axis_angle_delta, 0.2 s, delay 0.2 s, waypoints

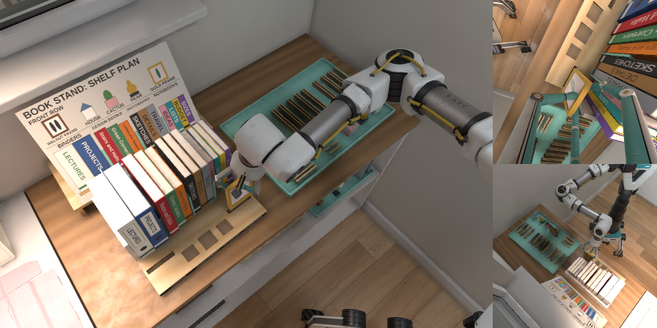R 549 -329 147, 16 -14 -98, 74 -63 22, 33, tips 0 1 196, 30 17 200, -28 18 200. Base. Camera 456 120 1007, 9 -51 -85, -99 -17 0

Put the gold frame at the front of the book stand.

position: 0.2 0.2 -0.9; rotation: 0.06 -0.99 0.15 0.3; gripper: 3.1; thumb: 0.0 1.0 -0.4; index: -0.4 -0.9 -0.1; middle: 0.3 -0.9 -0.2
base: 0.0 0.0 0.0
